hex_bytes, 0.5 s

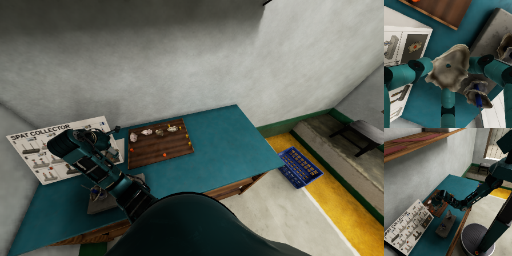R -388 535 291, -7 99 8, 22 9 -97, 41, tips 0 -29 152, 26 15 152, -24 14 152. Base. Camera 745, 0 77 64, 100 0 0

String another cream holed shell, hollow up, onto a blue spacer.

563B976728377A53BBD298008008008008008007F07F7807800800800
